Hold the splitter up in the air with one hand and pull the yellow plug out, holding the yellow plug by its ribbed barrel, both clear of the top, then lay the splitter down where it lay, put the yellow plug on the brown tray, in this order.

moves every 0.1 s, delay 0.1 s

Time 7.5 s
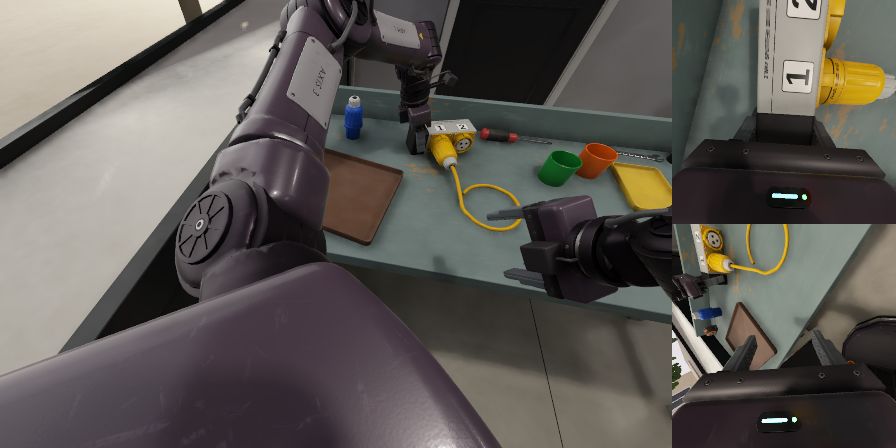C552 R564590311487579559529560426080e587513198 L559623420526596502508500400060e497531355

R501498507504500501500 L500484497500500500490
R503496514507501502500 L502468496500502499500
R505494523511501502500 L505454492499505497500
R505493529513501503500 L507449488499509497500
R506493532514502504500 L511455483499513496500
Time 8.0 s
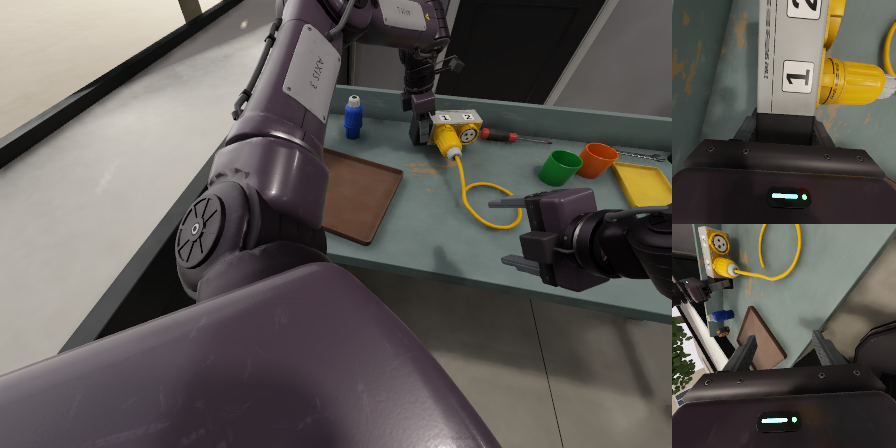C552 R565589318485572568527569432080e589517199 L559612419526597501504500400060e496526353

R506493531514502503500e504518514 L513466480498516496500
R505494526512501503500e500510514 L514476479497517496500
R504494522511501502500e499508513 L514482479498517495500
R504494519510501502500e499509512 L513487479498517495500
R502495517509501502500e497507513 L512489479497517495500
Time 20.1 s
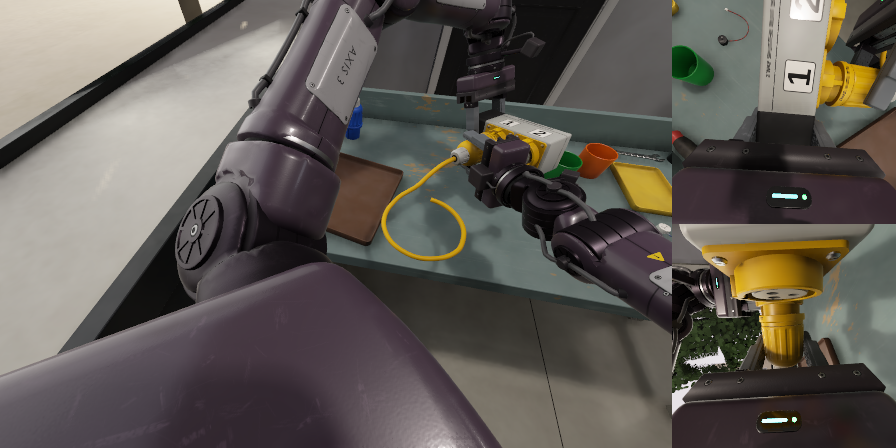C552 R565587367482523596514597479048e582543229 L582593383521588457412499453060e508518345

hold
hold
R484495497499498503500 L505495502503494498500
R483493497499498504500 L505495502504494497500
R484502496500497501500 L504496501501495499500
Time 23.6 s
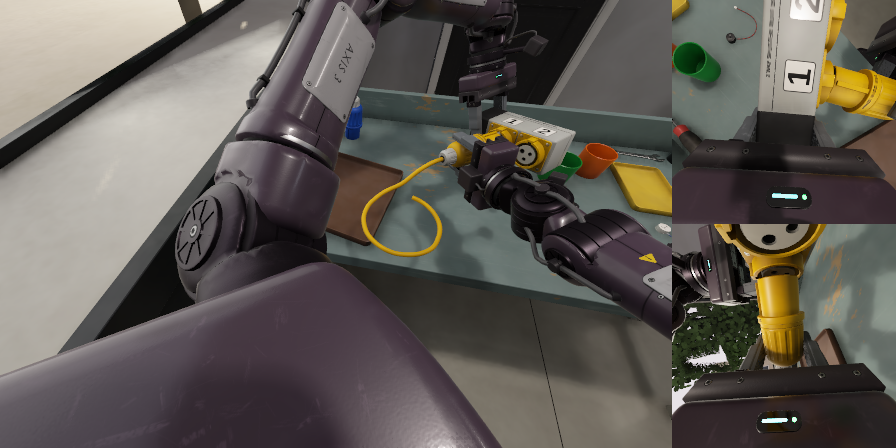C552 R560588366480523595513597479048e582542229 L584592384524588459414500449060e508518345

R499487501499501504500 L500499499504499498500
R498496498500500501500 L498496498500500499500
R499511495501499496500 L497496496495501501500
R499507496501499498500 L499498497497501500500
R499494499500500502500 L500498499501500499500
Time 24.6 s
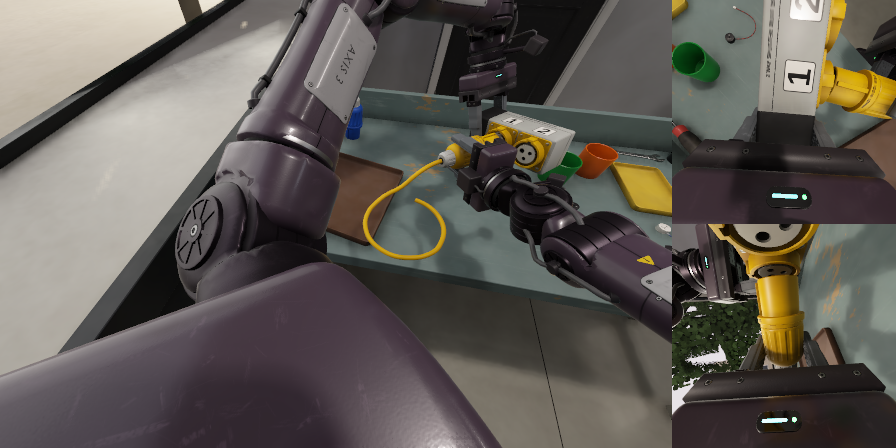C552 R559588366480523595513597479048e582542229 L584592384524588459414500449060e508518345

hold
hold
hold
hold
hold
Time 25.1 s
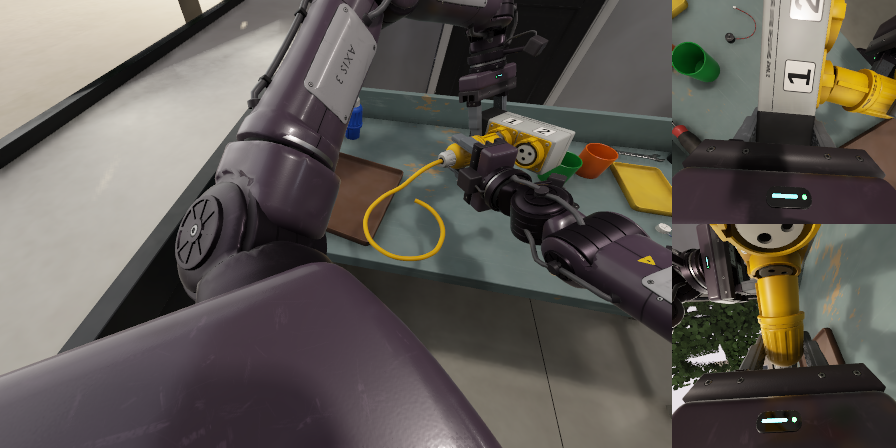C552 R559588366480523595513597479048e582542229 L584593384524588459414500449060e508518345

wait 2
R498498498
R492499494 L498497499
R487499491 L496497501
R490498492500501499500 L491497507500493501500
R496498495 L488498514501486502500
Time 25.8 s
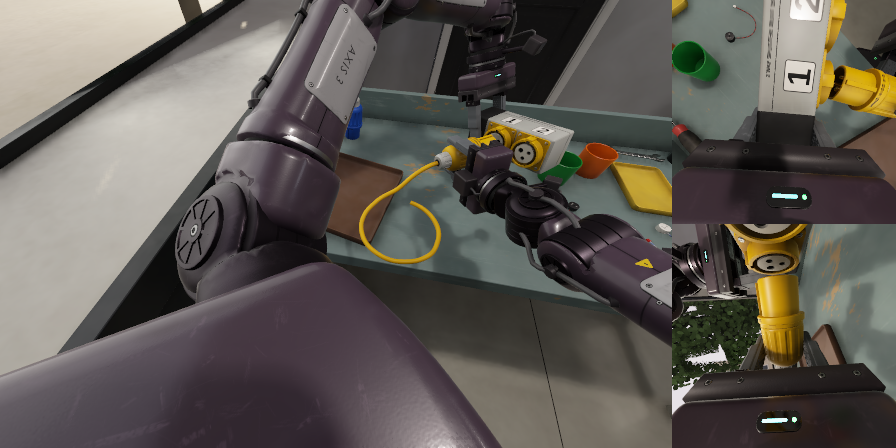C552 R556588364480523595513597479048e582541228 L583593384524588459414500449060e508518345

R499499497500501499500 L486498518501483502500
L485498519501482503500
R500499498500502499500 L485498518501482503500
L486498517501482502500
R500498497499501499500 L486499517501482502500
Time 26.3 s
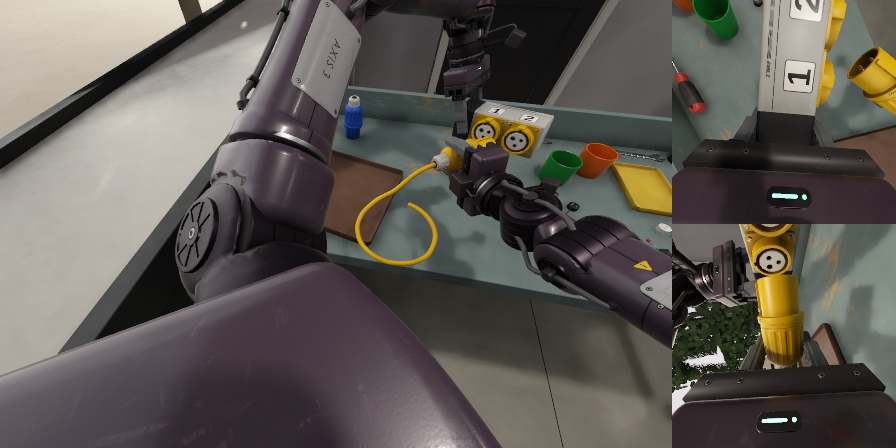C552 R556588363483524596514597479048e582540228 L576593395530591471434497425060e502517347

R501498497499502499500 L485500518501482503500
R501498497500502499500 L485500518501482503500
R500499497500502499500 L485502518501482502500
R501499498500502498500 L485504518501482502500
R500499498499502498500 L485507518501482502500
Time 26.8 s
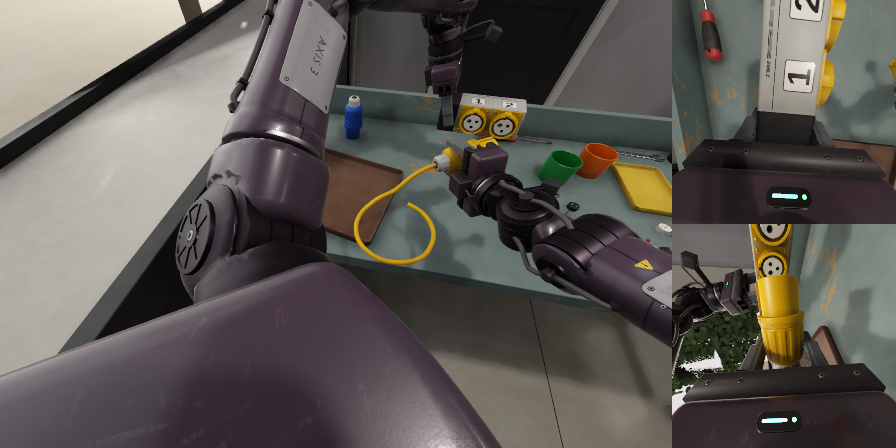C552 R557588363486525596515596477048e582539228 L569595406532594485465496406060e497518349

R501499497499503498500 L485512518502482502500
R501498497500503498500 L485519518502483502500
R501498497500503498500 L486530515501484502500
R502498497499503498500 L488539513501486501500
R501499497499503498500 L492539508501492500500
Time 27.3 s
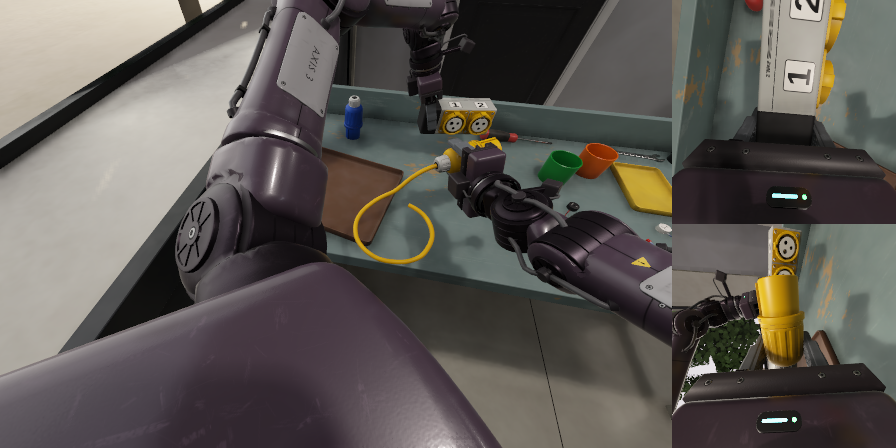C552 R558588362492526596518595475048e582537228 L561606417529596498499498400060e496524352

R500499497500502498500 L496532502501497500500
R500498497500501499500 L499520499501499499500
L499510498
R499498498500501500500 L499502497
L498500497
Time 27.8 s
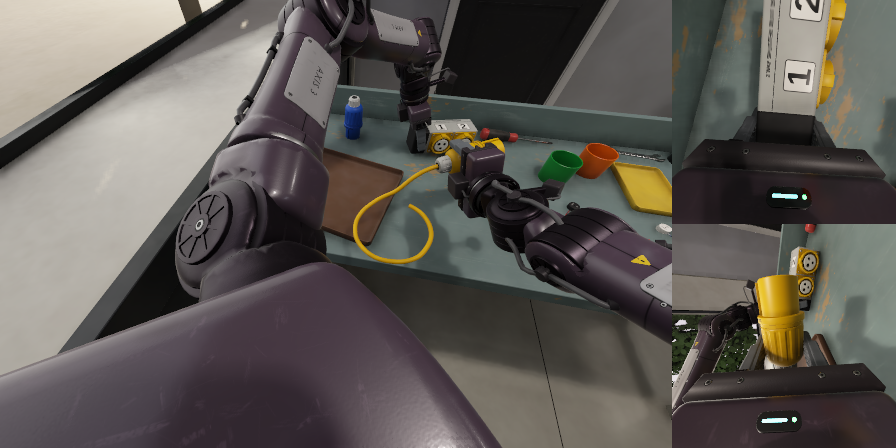C552 R558588361496527596519595474048e581536228 L559622420528596501508499400060e496532355

hold
R500499498
hold
L499500498501500501518
hold
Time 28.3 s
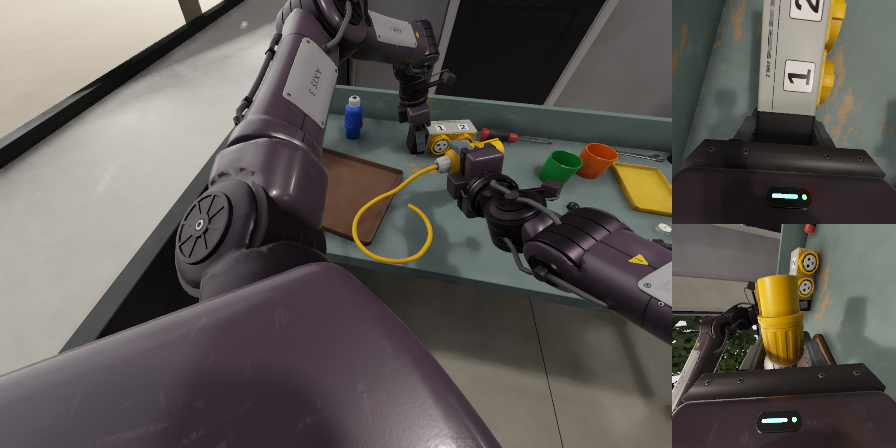C552 R558588362497527596519594474048e581536228 L559623420529596502508499400060e495532355

hold
hold
hold
hold
hold
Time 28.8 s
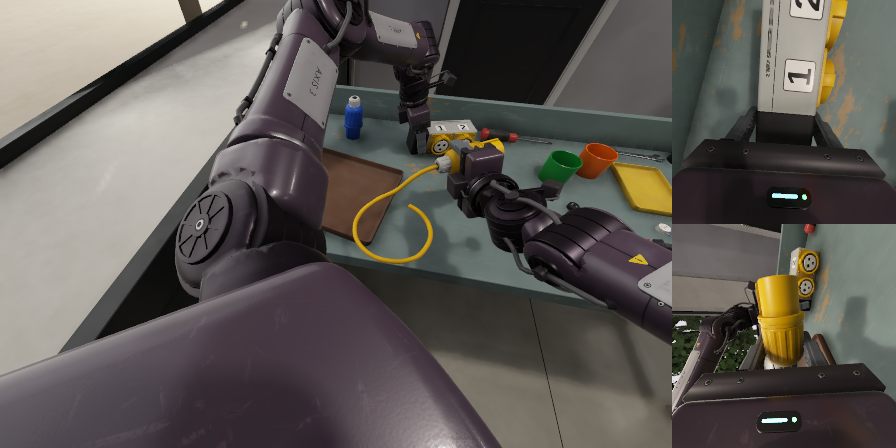C552 R558588362497528596519594474048e581536228 L559623420528596502508500400078e495532355

hold
L499494498
L499483498
R500498498500500499500 L499471497
R500498498500501499500 L500458495499500500500
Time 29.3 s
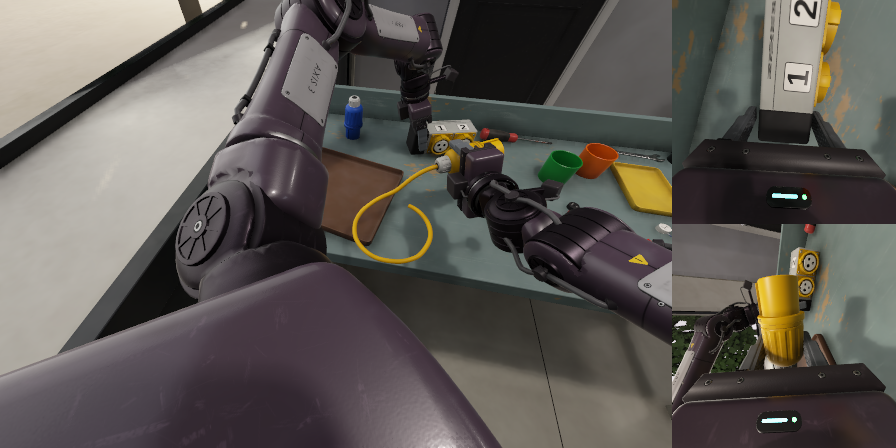C552 R558588362497528596519594474048e581536228 L559618420528596502508500400078e495530354

R500498497 L499450492498499501500
R500498497500502499500 L500447488498499501500
R501499498 L501449483497499502500
R500499498500502499500 L501453477496499503500
R501499498499502498500 L502457469494499503500
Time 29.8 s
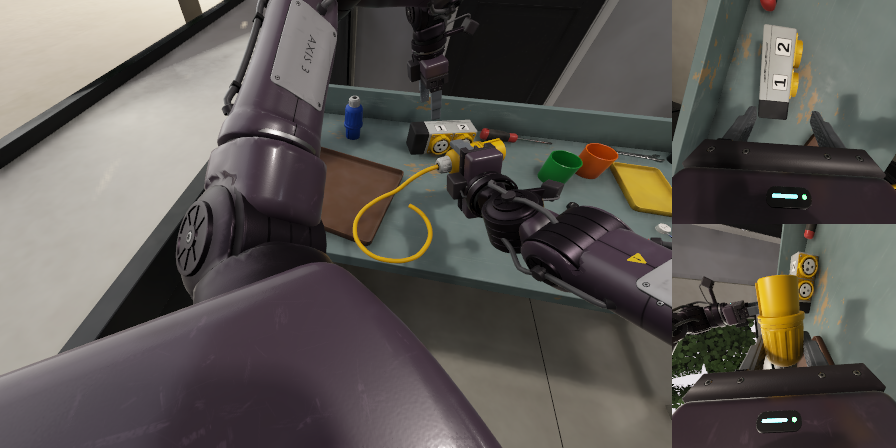C552 R559588361500528596521594473048e581535229 L560592415526597499509496400078e495518350

R500498497499502498500 L502465460492499504500
R500498497500502499500 L502473453491498506500
R500499497500502499500 L503481447490497507500
R501500498500502498500 L504488444489498506500
R501499498 L504493444488498506500
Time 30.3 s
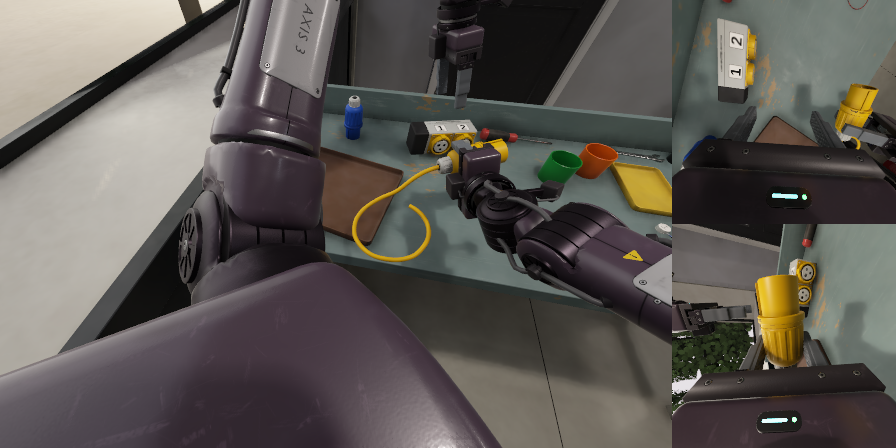C552 R559588361505528596522593471048e580534229 L561577391517597485514482403078e496506342

R500499498499502499500 L503496446488498507500
L504498449489498506500
R500499498500501499500 L503499456491498505500
R501498498 L501499468494499504500
L501499479496499502500
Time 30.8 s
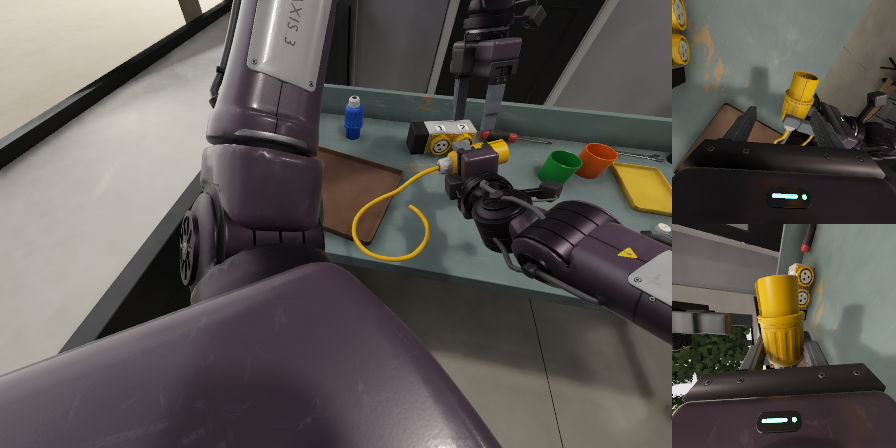C552 R560589361508529595524592470048e580534230 L563575366508594468521467408078e495503339

hold
L499500497499500500500
L499500498
hold
hold
hold
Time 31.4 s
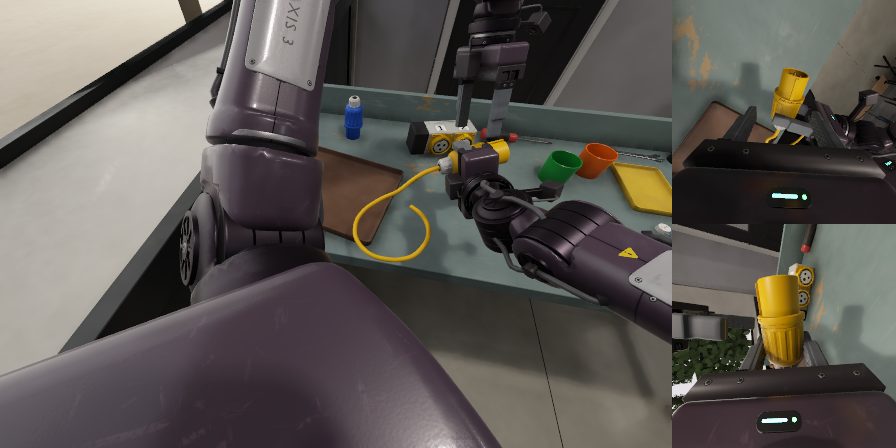C552 R560588361508529595524592470048e580534230 L564575362507593465521464409078e495503339

hold
L499500498
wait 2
L500502496501503499500
L500507492502506498500
L500515488503509497500
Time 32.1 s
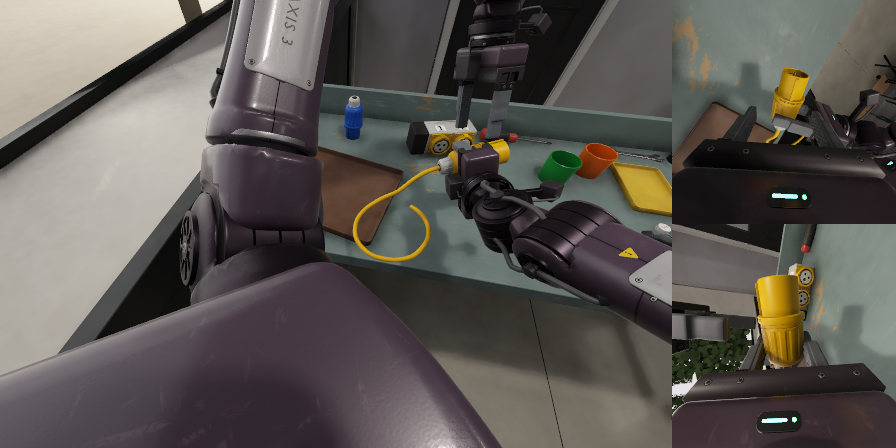C552 R560588361508529595524592470048e580534230 L564576362507594465520465409078e495503339

L500521486503510497500
L501523487502506498500
L501521490501502499500
L500516493
L500511494
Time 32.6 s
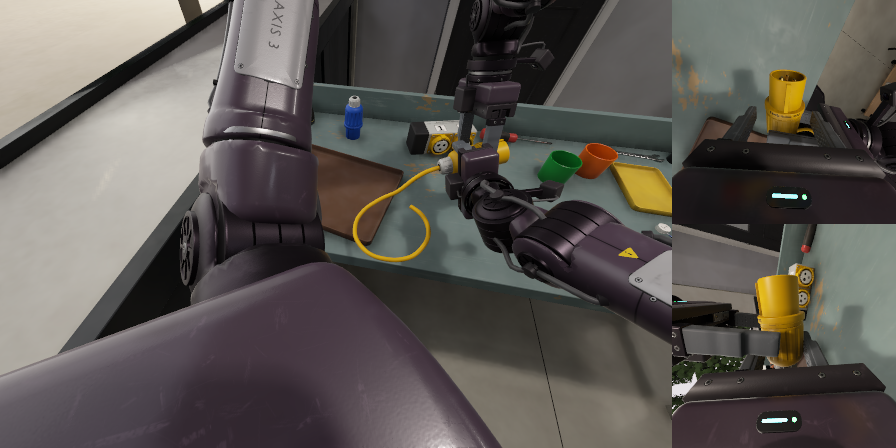C552 R560588361508529595524592470048e580534230 L565587356506595468507468406078e490508344

hold
L499500498
hold
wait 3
L499499499
hold
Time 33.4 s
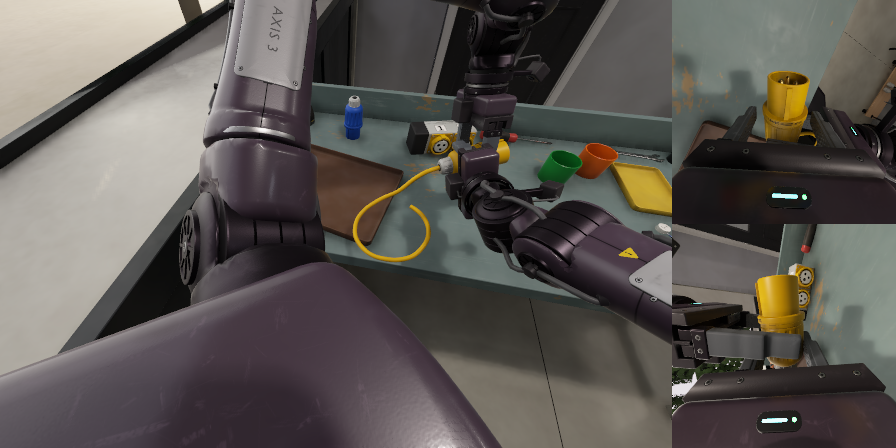C552 R560588361508529595524592470048e580534230 L565590355507595468507468406078e489509345

hold
L499499499500500500460
L499499499500500500460
L499499498500500500460
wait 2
L500499499500500500460
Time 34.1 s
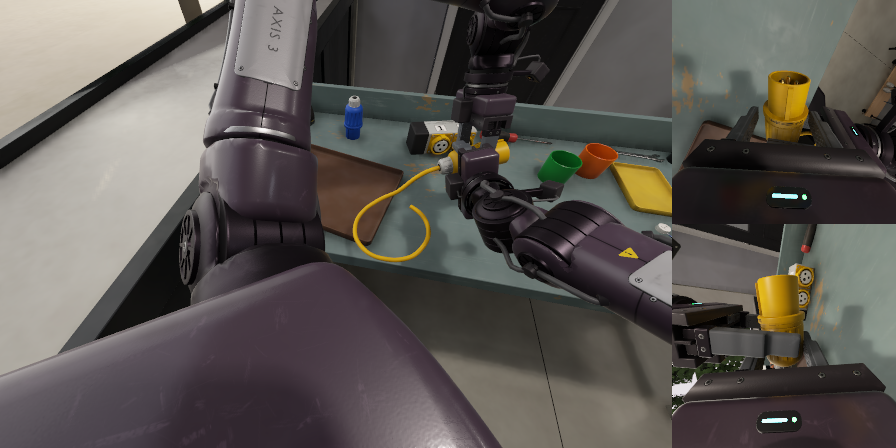C552 R560588361508529595524592470048e580534230 L565590355506594468507467406065e489509345

L500499499500500500460
L499499499500500500490
L499499499500500500490
L499499498501500500490
hold
L499499498500500500500
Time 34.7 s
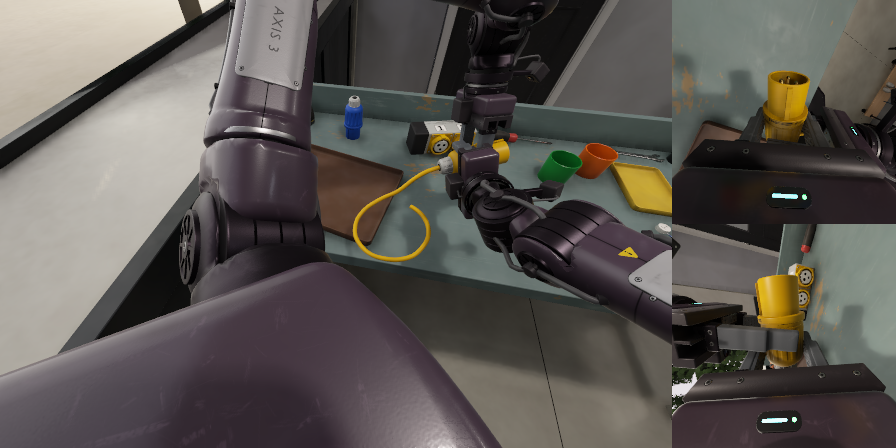C552 R560588361508529595524592470048e580534230 L565590355506594468507467406050e489509345

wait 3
R499499498500500500524
hold
L500499499
hold
hold
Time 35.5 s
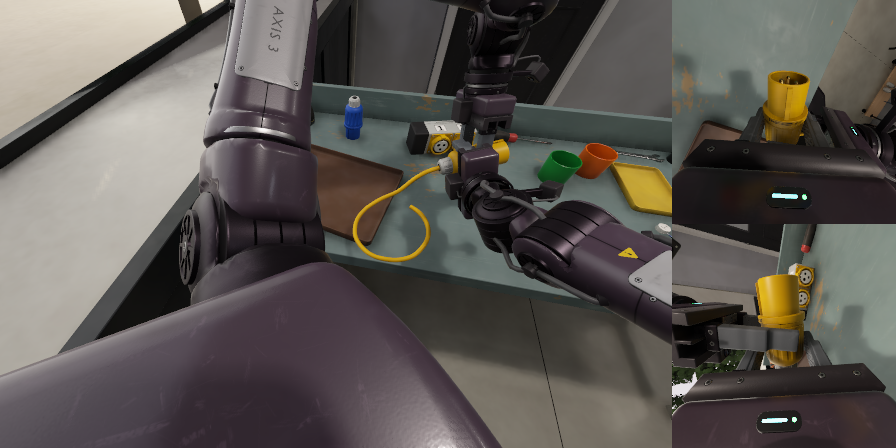C552 R560588361508529595524592470061e580534230 L565590355506594468507467406050e489509345

hold
R499497494
R499495486
R498492476
R497488465
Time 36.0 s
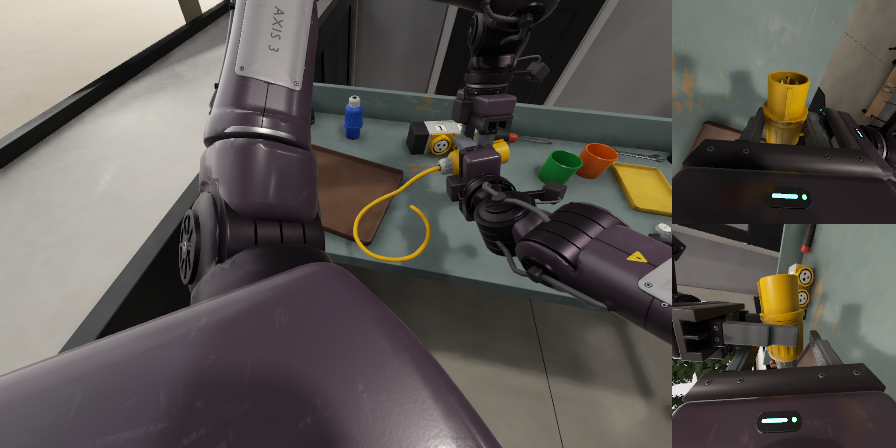C552 R560588358508529595524592470072e581532227 L565590355506594468507467406050e490509345

R496486461e505473477 L494500501501500501500
R496485464e500471480 L485502507502499502500
R496487472 L474505515503497503500
R497492481 L464507521504496504500e488497499
R499495489 L458507523505496506500e486497498
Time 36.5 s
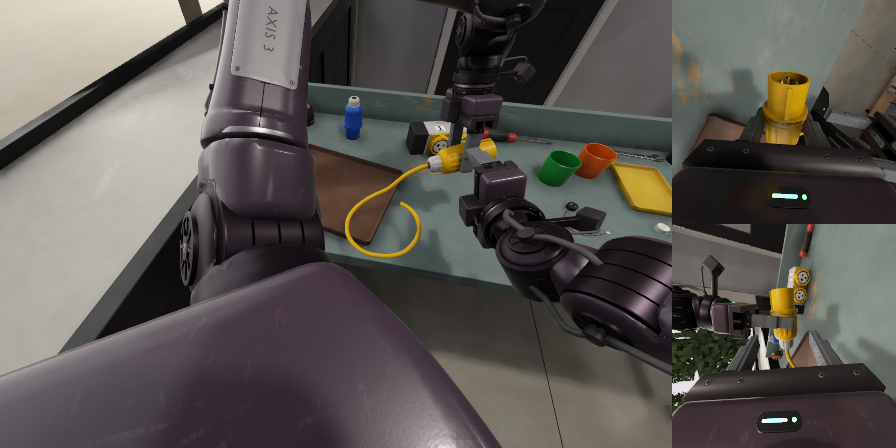C552 R558581340508529595524592470072e584520216 L559592360505595471509470405050e486510346

R500497495 L456506522506496506500e485497498
L455506521507496506500e484492493
L453506520507495506500e484492493
L452507518507495506500
L453510517507496506500e484497495
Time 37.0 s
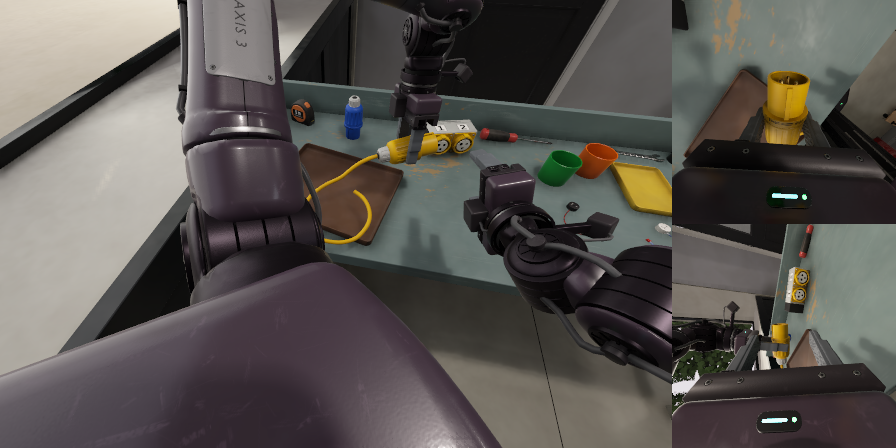C552 R558580338508529595523592470072e585518213 L535596373497598481520482404050e474507344

R499500499500501500500 L455516515507496506500e488496494
L458522513507496506500e488501497
L465529509506497505500e490509504
L474535506504498503500
L483535504502499502500e495520513
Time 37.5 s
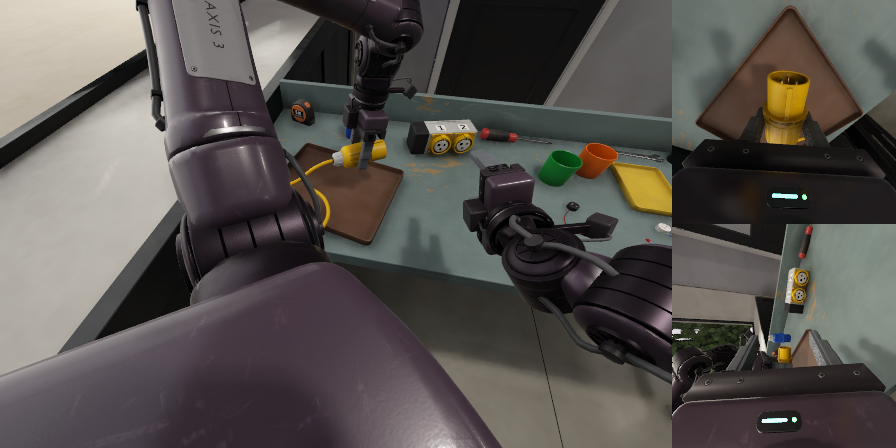C552 R558580338509529595523592470072e585519213 L512608381488599493528497404050e465508342

L491530501501499501500
L496522499
L498513498501500500500
L499505498
hold
